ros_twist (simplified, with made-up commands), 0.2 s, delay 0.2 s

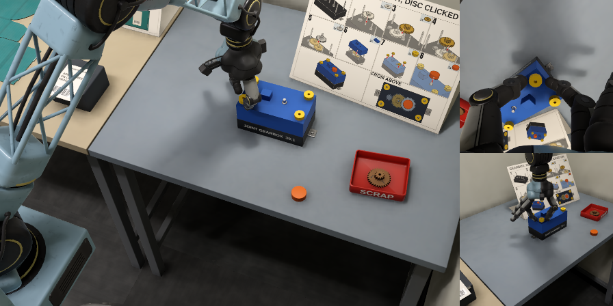R 682 -236 119, 0 0 -100, 66 75 0, 32, tips 0 -29 176, 30 125 157, 0 26 178, -30 125 157. Base. Camera -259 -683 1291, 52 28 -80, 39 -92 -6

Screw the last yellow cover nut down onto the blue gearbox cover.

twist: {linear: {x: -0.004, y: 0.001, z: 0.017}, angular: {x: 0.02, y: 0.03, z: 1.82}}
gripper: {position: 0.032}
thumb: {thumb_x: 0.000, thumb_y: 0.000, thumb_z: 0.000}
index: {index_x: 0.000, index_y: 0.000, index_z: 0.000}
middle: {middle_x: 0.000, middle_y: 0.000, middle_z: 0.000}
ring: {ring_x: 0.000, ring_y: 0.000, ring_z: 0.000}
cmd_vel: {linear: {x: 0.000, y: 0.000}, angular: {z: 0.00}}
